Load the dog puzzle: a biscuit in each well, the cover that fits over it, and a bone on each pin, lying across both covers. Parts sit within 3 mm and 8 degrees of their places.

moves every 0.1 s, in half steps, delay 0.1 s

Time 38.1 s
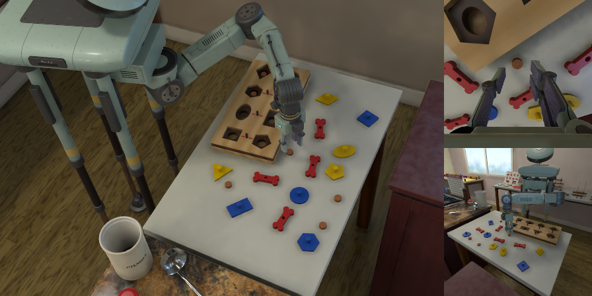C551 R517863538500600501582499558043e493805624

hold
hold
R500520500
R500538500
R500538500e503512501
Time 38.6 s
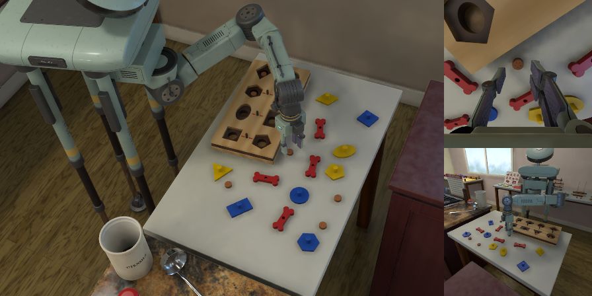C551 R517866538500600500581500558043e493807625

R501526502500500500474
R501514502
R500506500
hold
hold
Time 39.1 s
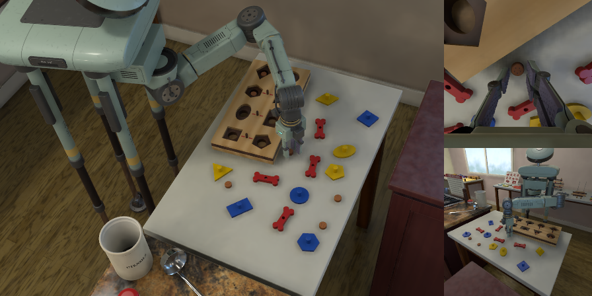C551 R517871538500600500581500558025e494810625

R500500500
hold
R500500500500500500494
hold
hold
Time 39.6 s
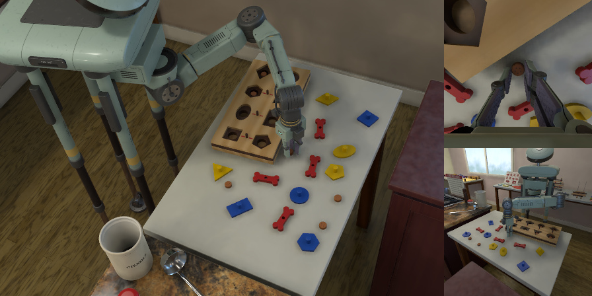C551 R517871538500600500581500558021e494810625

R500482500
R501462502
R497442510500502500500
R490432520500506500500e481468517
R481434543500510500500e468468536
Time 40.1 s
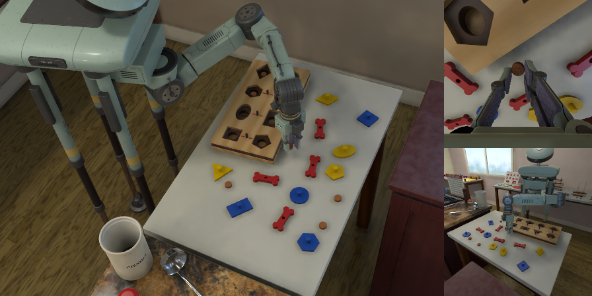C551 R517860540500600500583500556021e492805627

R472444565500516500500
R465460582500520500500
R463474587501522502500
R463490581503520501500e452514568
R467504571503518501500e455516558
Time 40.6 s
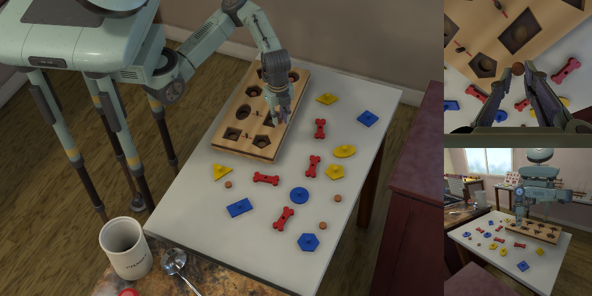C551 R509851558501600499590500543021e482804641

R477514550503514501500e468516541
R487520534501510502500
R493514517
hold
hold
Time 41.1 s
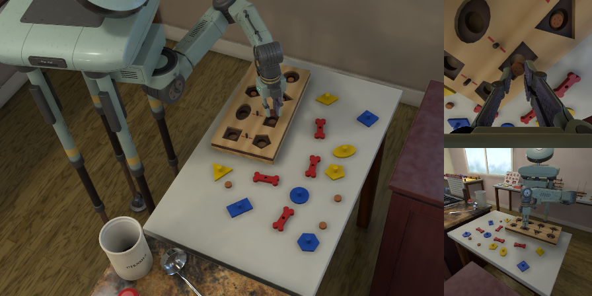C551 R504854568500600500594500535021e474808651

hold
hold
R500518500
R498532501
R498534501
R500524500
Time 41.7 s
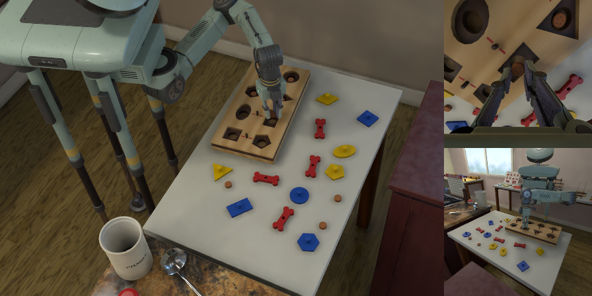C551 R504857567500600500594500535021e475810651

R500516500
R500508500500500500513
hold
hold
hold
